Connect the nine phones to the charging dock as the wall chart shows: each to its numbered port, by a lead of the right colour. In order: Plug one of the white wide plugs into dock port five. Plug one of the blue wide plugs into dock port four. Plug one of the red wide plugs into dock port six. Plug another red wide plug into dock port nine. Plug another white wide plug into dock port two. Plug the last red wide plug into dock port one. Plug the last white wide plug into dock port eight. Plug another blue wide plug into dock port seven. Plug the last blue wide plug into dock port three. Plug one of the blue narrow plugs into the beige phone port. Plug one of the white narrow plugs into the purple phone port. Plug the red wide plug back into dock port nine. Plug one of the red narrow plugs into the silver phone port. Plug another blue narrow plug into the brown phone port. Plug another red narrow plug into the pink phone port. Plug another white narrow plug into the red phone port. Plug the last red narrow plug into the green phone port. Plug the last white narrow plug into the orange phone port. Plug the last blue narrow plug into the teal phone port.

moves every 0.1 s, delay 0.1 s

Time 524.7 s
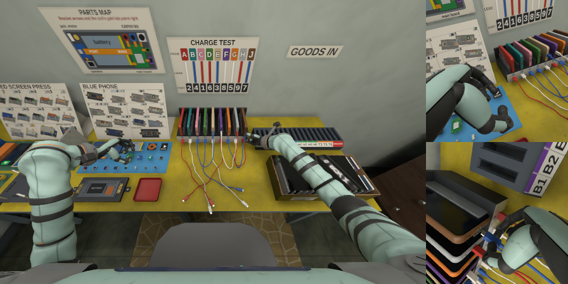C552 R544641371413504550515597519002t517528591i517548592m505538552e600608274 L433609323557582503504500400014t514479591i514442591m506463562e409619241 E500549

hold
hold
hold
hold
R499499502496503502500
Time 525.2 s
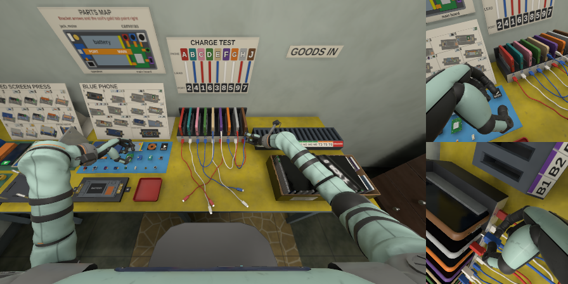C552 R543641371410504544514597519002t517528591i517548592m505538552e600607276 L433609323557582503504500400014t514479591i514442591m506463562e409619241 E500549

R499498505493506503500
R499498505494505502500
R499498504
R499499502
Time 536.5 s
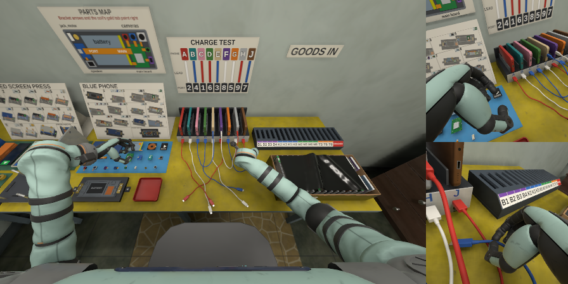C552 R548657354482591539591500542000t515531591i516544592m505536562e584617271 L433609323557582503504500400014t514479591i514442591m506463562e409619241 E500549

Rm500500497
Rm500500497
hold
Rm500500497
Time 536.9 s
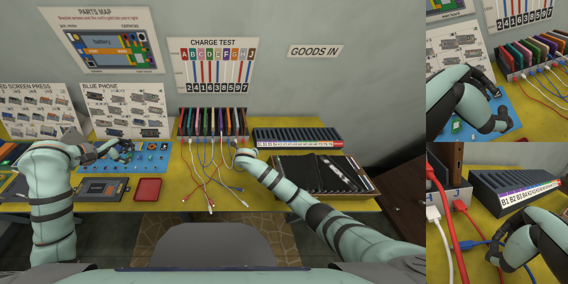C552 R548657354482591539591500542000t515532591i516544592m505537558e584617271 L433609323557582503504500400014t514479591i514442591m506463562e409619241 E500549

hold
Rm500500497
R501496498
R503493495m500500498
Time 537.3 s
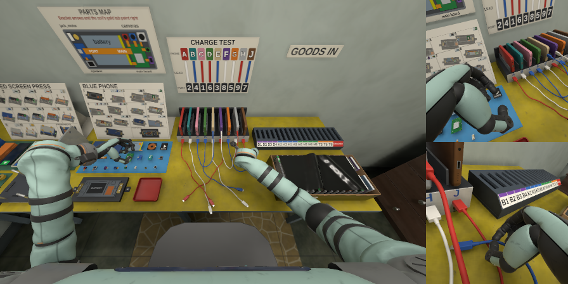C552 R548657354482591539591500542000t515532591i516544592m505537555e584617271 L433609323557582503504500400014t514479591i514442591m506463562e409619241 E500549

R505490492m500501498
R505490492e507499496
R504492494
hold
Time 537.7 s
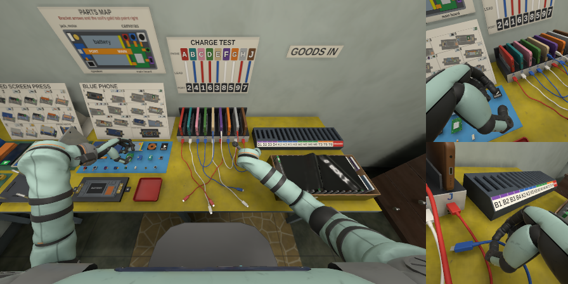C552 R550654351482590539591500542000t515532591i516544592m505538553e586617269 L433609323557582503504500400014t514479591i514442591m506463562e409619241 E500549

hold
hold
hold
R505497492
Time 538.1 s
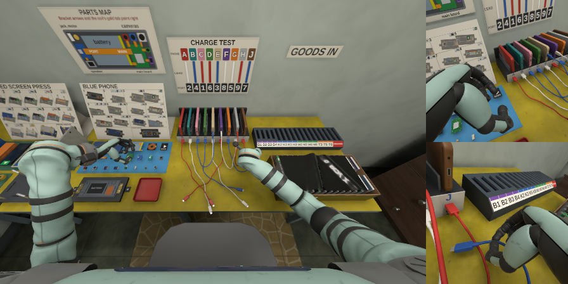C552 R550654351482591539591500542000t515532591i516544592m505538553e587617269 L433609323557582503504500400014t514479591i514442591m506463562e409619241 E500549

R510495485e506506483
R512496482e504508478
R511499481e505506479
R509502480
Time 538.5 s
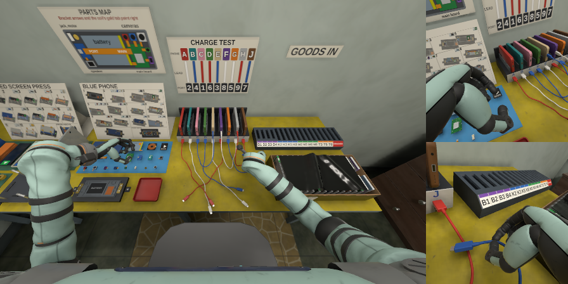C552 R554653345482590539591500542000t515532591i516544592m505538553e589619263 L433609323557582503504500400014t514479591i514442591m506463562e409619241 E500549

R507506480
R506509481
R505510482
R504512483
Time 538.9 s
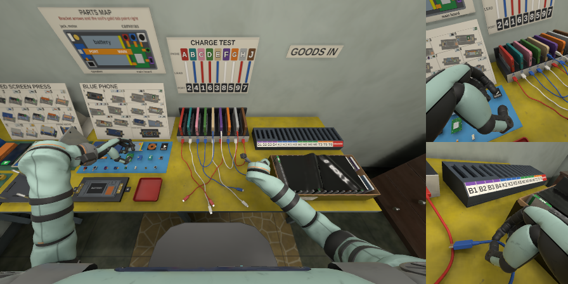C552 R557656337482590539591500542000t515532591i516544592m505538553e592621254 L433609323557582503504500400014t514479591i514442591m506463562e409619241 E500549

R503513484
R502511487e500503487
R501509490e497504488
Re498502493
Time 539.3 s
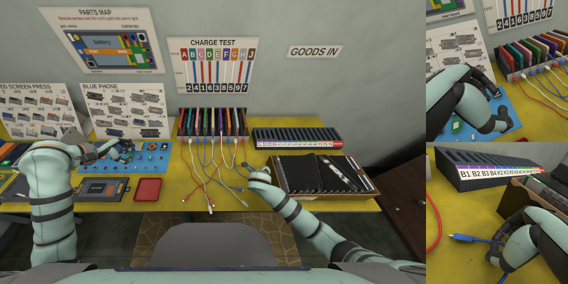C552 R558661331482590539591500542000t515532591i516544592m505538553e593621248 L433609323557582503504500400014t514479591i514442591m506463562e409619241 E500549

hold
hold
R501499499
hold
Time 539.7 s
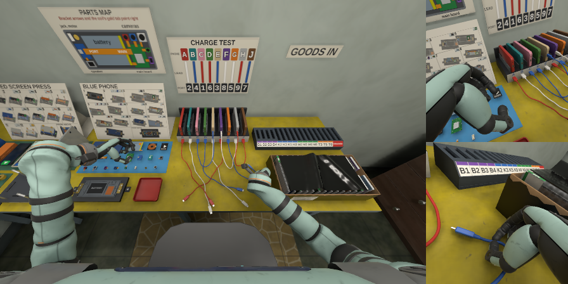C552 R558662330482590539591500542000t515532591i516544592m505538553e593622247 L433609323557582503504500400014t514479591i514442591m506463562e409619241 E500549

hold
hold
hold
R501499500
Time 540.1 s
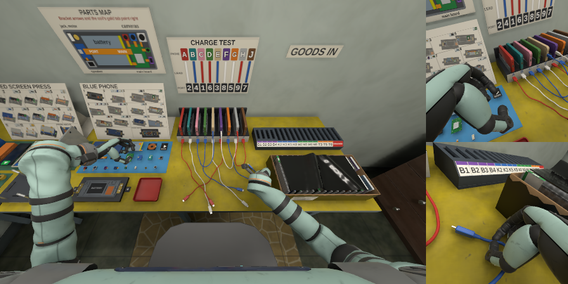C552 R558662330482591539591500542000t515532591i516544592m505538553e593622247 L433609323557582503504500400014t514479591i514442591m506463562e409619241 E500549

hold
hold
Rt500504498i501496497
Rt501503499i501497498m500500502
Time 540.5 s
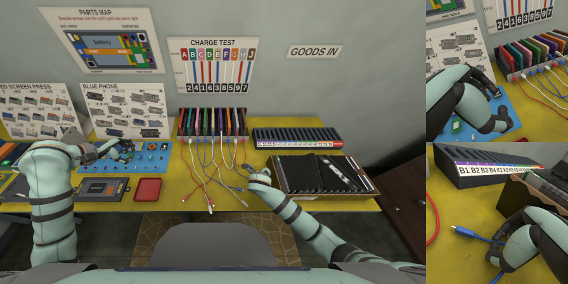C552 R558663330482591539591500542000t515532591i516544592m505538553e593622247 L433609323557582503504500400014t514479591i514442591m506463562e409619241 E500549

Rt500502499i500498498
Rt500497500i500504499m500499504
Rt499491501i498511500m500499506
R500498499t500490500i499513499m500499506
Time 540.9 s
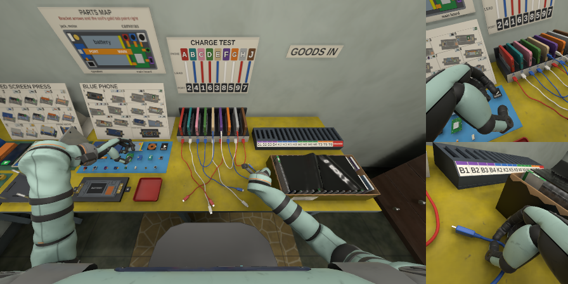C552 R558663330482591539591500542000t515531590i516546592m505537556e593622247 L433609323557582503504500400014t514479591i514442591m506463562e409619241 E500549

Rt500490500i499511500
Rt500493500i499505500m500500503
Rt500498500
hold
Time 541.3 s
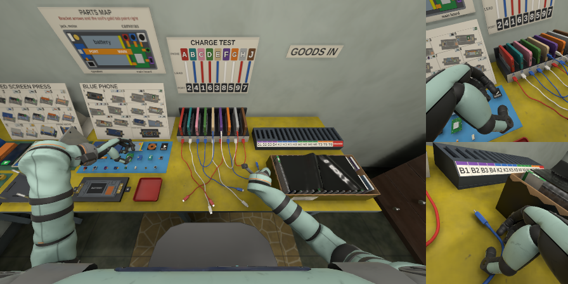C552 R558662330482591539591500542015t514520591i514558592m505536562e593622247 L433609323557582503504500400014t514479591i514442591m506463562e409619241 E500549

hold
hold
hold
hold
hold
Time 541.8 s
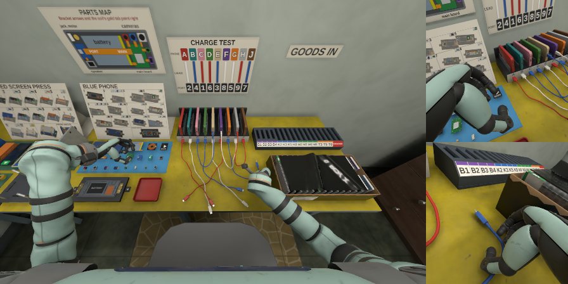C552 R558662330482591539591500542014t514521591i514558592m505536562e593622247 L433609323557582503504500400014t514479591i514442591m506463562e409619241 E500549

hold
R500494499
R500485499
R501481499503497501500
R501485500507493503500
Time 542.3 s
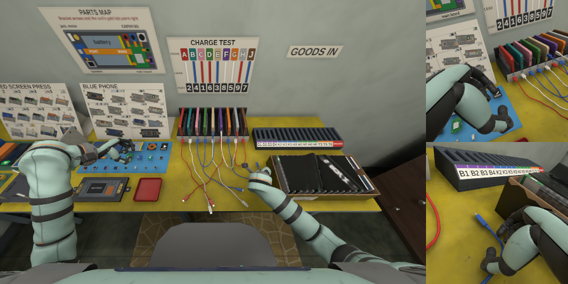C552 R558660330482591539591500542014t514521591i514558592m505536562e593622246 L433609323557582503504500400014t514479591i514442591m506463562e409619241 E500549

R502489500509490505500
R502491500510489506500
R501494500507491505500e526485500
R501496500503495502500e514491502
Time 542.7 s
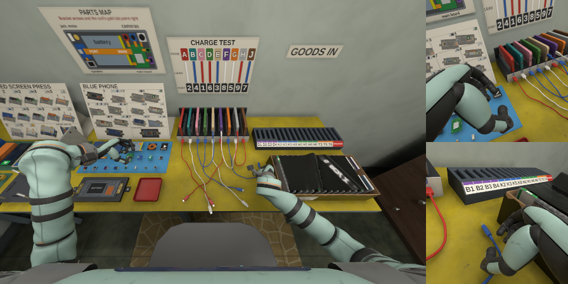C552 R558654331470583547583500555014t514521591i514558592m505536562e605616245 L433609323557582503504500400014t514479591i514442591m506463562e409619241 E500549

hold
hold
hold
hold
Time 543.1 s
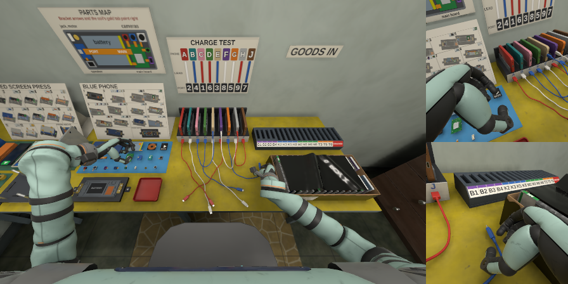C552 R558654331467582547582500557014t514521591i514558592m505536562e606615245 L433609323557582503504500400014t514479591i514442591m506463562e409619241 E500549

hold
hold
hold
hold
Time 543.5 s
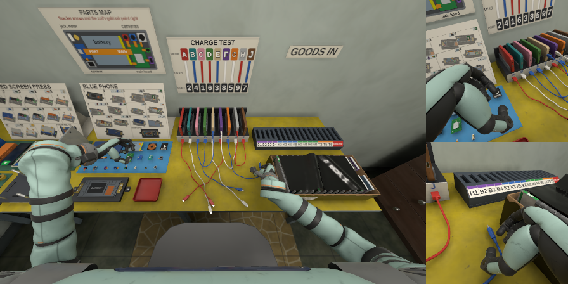C552 R558654331468582547582500557014t514521591i514558592m505536562e606615245 L433609323557582503504500400014t514479591i514442591m506463562e409619241 E500549

hold
R500499502502508499500t500502499i500498499
R500500505502516497500t500507498i501493497m500500498e462523492
R499500506502519497500t500502499i500498499m500501500e454524493
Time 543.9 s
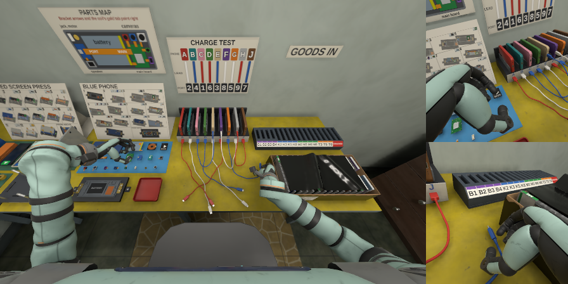C552 R558654332472582551586498551012t514522590i514557591m505536562e598620243 L433609323557582503504500400014t514479591i514442591m506463562e409619241 E500549

R499500506502519496500t500507498i501493498m500500498e453520496
R500501505502519496500t500499501i500502501m500500501e451516498
R502502505501519496500t500501500i500497500m499500500
R502502505501519495500t500497502i499503502m500500501
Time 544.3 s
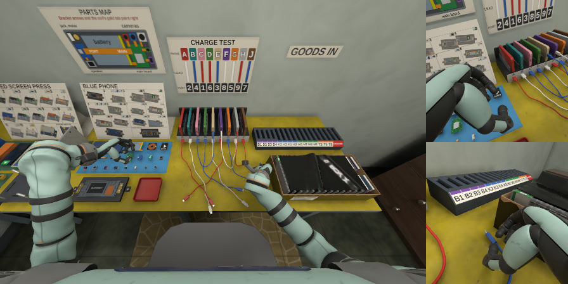C552 R559655335490582557596493528005t514527589i515552590m505536561e583626242 L433609323557582503504500400014t514479591i514442591m506463562e409619241 E500549

R503503505501519495500t500498501m500500501
R503503504501519496500
R503504503500519496500
R503505502500518496500e472497517
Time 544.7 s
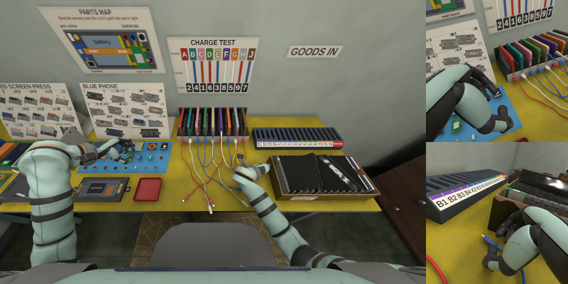C552 R561657338514581557599486496009t514524591i514555592m505536562e563627248 L433609323557582503504500400014t514479591i514442591m506463562e409619241 E500549

R503507501500516496500e479495517
R504508501500509498500e487496511
R504509501e495499504
R503506500500500500500
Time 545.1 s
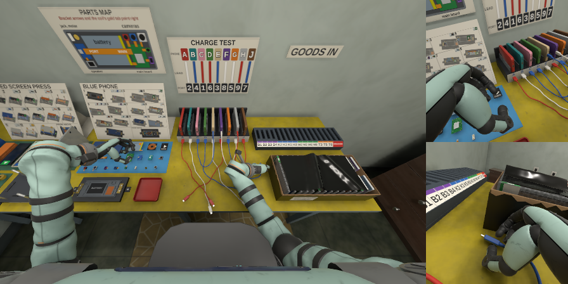C552 R563660338528580553596481478009t514524591i514555592m505536562e558626252 L433609323557582503504500400014t514479591i514442591m506463562e409619241 E500549

hold
hold
hold
Rt500505500i501495500
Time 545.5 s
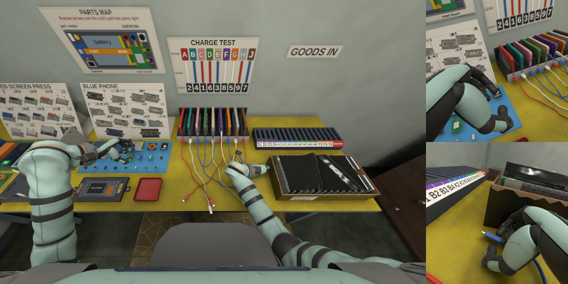C552 R563662339528580553596481478009t515524590i514555592m505536562e557626253 L433609323557582503504500400014t514479591i514442591m506463562e409619241 E500549

hold
Ri501495500
Ri500495500
Ri500495500
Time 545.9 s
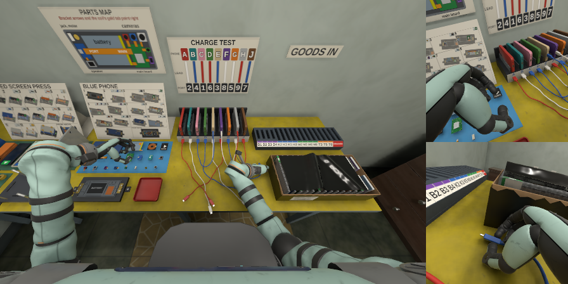C552 R563662339528580553596481478003t516528590i515550592m505536562e557626253 L433609323557582503504500400014t514479591i514442591m506463562e409619241 E500549

Rt499499500i500499499
Rt499503497i501494496m500500499
Rt500510494i502489492m500500497
Rt501515491i503485490
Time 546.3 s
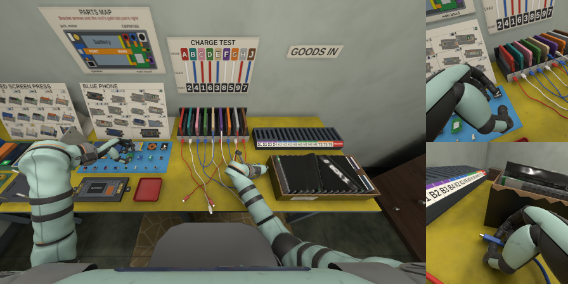C552 R563662339528580553596481478001t515528590i515547591m505536562e557626253 L433609323557582503504500400014t514479591i514442591m506463562e409619241 E500549

Rt501512494i502488492m500500497
Rt501510496i500490495m500500497
Rt501506498i500493497
Rm500500497
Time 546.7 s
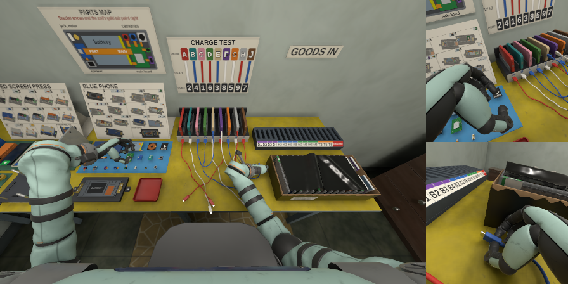C552 R563662339528580553596481478000t515530589i516546591m505536559e557626253 L433609323557582503504500400014t514479591i514442591m506463562e409619241 E500549

Ri501493496
R500496499500500501500t501508497i502492495m500500497
R499490498500498503500
R497485496501496504500e507502494
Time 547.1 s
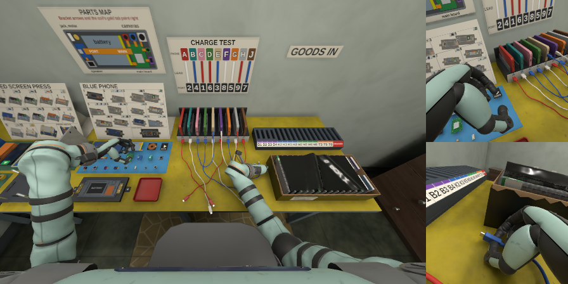C552 R563661339527580553596482478000t515530589i516545592m505537555e557626253 L433609323557582503504500400014t514479591i514442591m506463562e409619241 E500549

R494483494502496505500m500501498e507502491
R493483493501496505500
R493486493501496504500
R495491495501497503500
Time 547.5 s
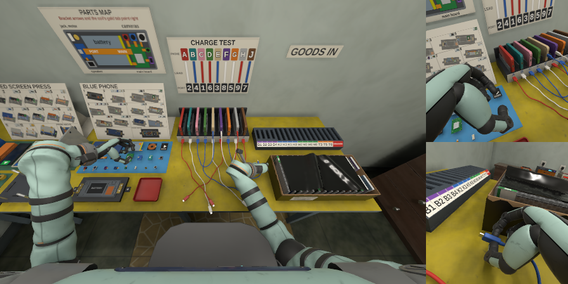C552 R560655337518581555598489484000t515530590i519545592m505537553e559627249 L433609323557582503504500400014t514479591i514442591m506463562e409619241 E500549

hold
R501498499
hold
Rt502508496i498491494
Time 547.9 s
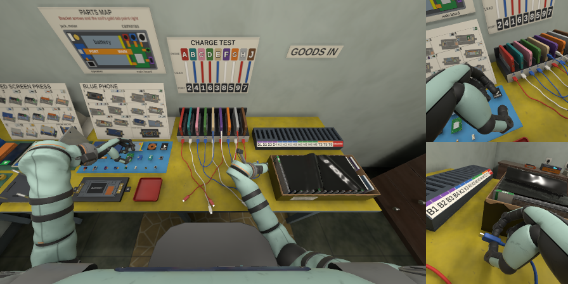C552 R559653336515581556599492486000t515530590i520545592m505538553e559627247 L433609323557582503504500400014t514479591i514442591m506463562e409619241 E500549

hold
hold
hold
Ri500492495
